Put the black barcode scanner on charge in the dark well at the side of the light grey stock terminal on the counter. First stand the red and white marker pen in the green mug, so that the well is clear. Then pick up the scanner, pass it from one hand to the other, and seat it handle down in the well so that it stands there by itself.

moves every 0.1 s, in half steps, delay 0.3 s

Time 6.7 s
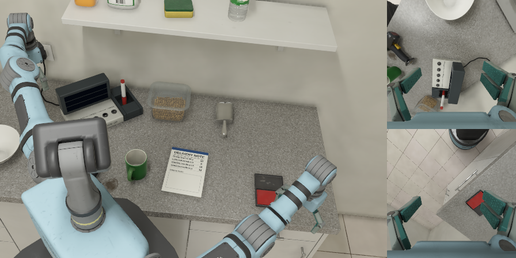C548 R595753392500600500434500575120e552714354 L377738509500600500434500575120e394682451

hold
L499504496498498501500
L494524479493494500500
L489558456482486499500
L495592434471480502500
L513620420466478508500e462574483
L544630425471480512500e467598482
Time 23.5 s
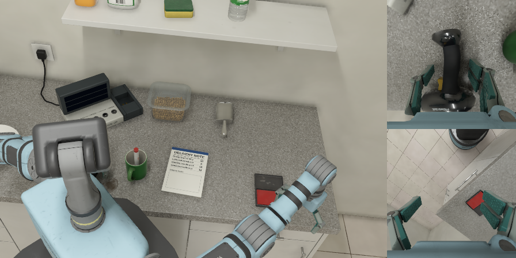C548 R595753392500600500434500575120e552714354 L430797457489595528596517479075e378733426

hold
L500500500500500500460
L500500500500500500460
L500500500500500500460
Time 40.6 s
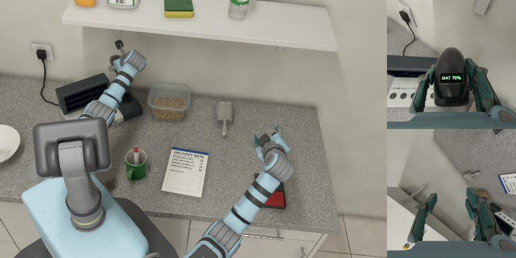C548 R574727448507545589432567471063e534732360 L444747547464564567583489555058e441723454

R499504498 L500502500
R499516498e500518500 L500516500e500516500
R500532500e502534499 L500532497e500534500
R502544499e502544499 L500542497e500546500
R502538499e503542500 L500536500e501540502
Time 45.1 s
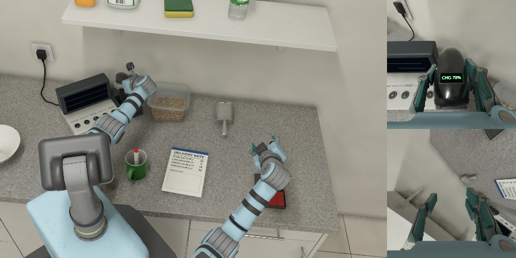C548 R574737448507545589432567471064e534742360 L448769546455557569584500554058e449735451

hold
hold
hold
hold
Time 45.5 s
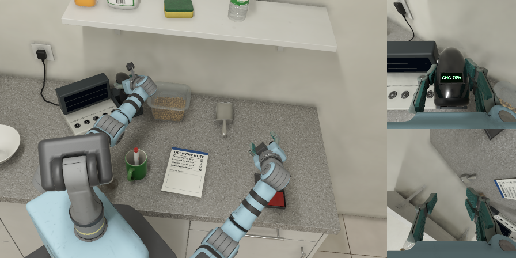C548 R574737448507545589432567471063e534742360 L448769546455557569584500555060e449735451

hold
L506480491
L513460480
L520438467
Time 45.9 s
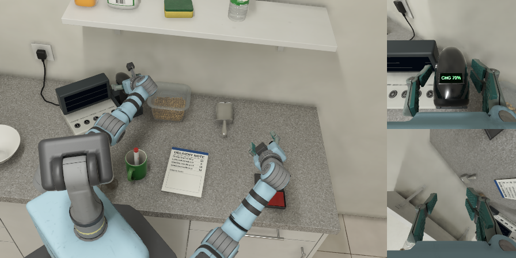C548 R574737448507545589432567471063e534742360 L448769546455558568583501555084e449734451

L526420458
L530414453
L528416454
L521434464
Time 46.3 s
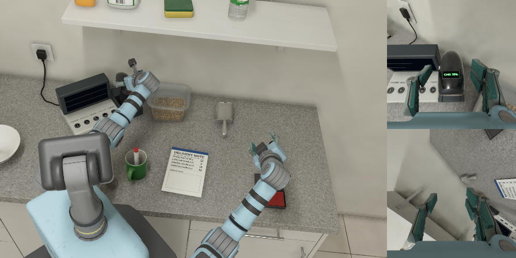C548 R574737448507545589432567471063e534742360 L452759541456558569584500554084e448738450

L514454475
L508478487
hold
hold
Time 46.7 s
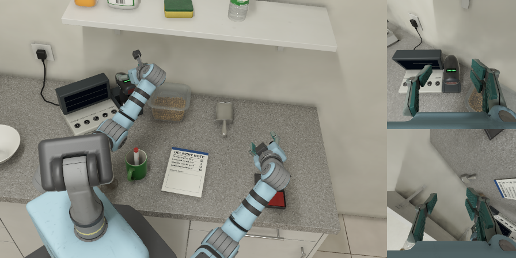C548 R574737448507545589432567471064e534742360 L457743532456557569584500554084e451738449

hold
L500498500
hold
hold
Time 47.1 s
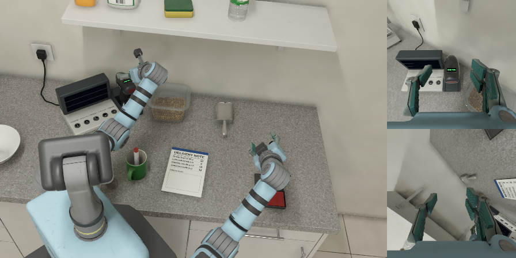C548 R574737448507545589432567471063e534742360 L458742531455558568584500555084e453737449

hold
hold
hold
hold
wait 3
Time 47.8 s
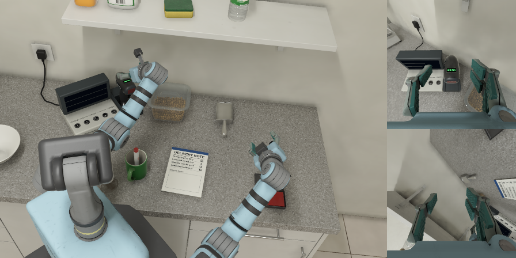C548 R574737448507545589432567471063e534742360 L458742531455558568583501555084e453737449

hold
hold
hold
hold
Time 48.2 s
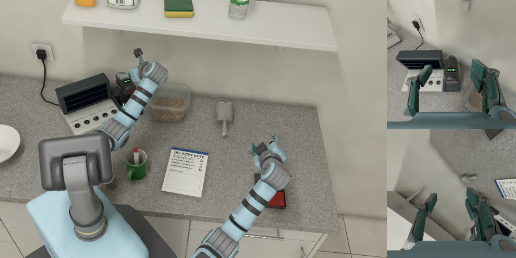C548 R574737448507545589432567471063e534742360 L458742531455558568583501555084e453737449

hold
hold
hold
hold
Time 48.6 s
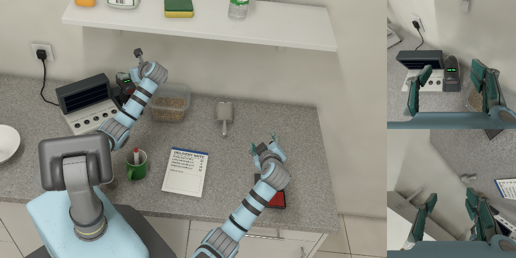C548 R574737448507545589432567471063e534742360 L458742531455558568583501555084e453737449

done
